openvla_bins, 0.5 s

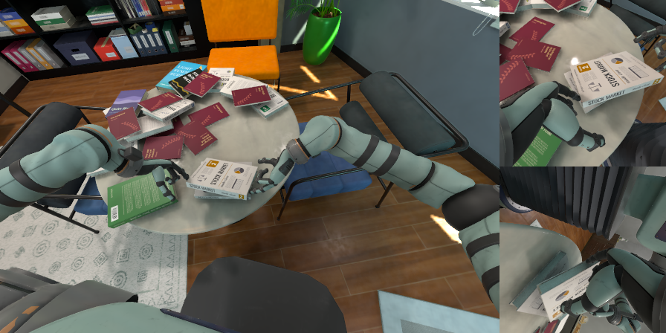R 21 18 493, -72 1 69, -32 88 -35, 51, tips 13 3 104, 15 96 101, 5 37 62. L -186 58 464, 51 80 31, -17 45 -88, 47, tips 13 -3 104, 12 -87 103, 5 -36 62. Base. Head 13 46. Camera 1264, -5 -52 -85

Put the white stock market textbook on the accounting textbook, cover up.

130 139 158 128 128 128 119 128 128 128 127 115 130 128 128 128 130 139 158 128 128 128 120 128 128 128 128 136 128 128 128 128 128 128 128 128 128
